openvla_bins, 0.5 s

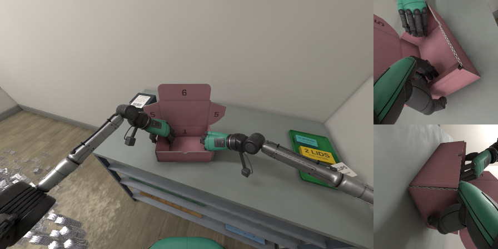R 99 87 629, -9 4 100, -100 3 -9, 4, tips 15 32 125, 23 51 126, 4 52 124, -13 51 122, -28 51 109. L -111 79 625, -7 58 81, -99 3 -10, 47, tips 16 -20 124, 21 -81 125, 4 -83 125, -12 -79 122, -28 -81 109. Base. Head 0 40. Camera 533, 0 -71 -70

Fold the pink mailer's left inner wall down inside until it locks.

128 128 128 128 128 128 0 128 128 128 128 128 128 128 128 128 128 128 128 128 128 128 124 132 133 133 121 134 92 128 124 128 128 132 128 128 132 128 128 131 128 128 132 128 128 128 128 128 128
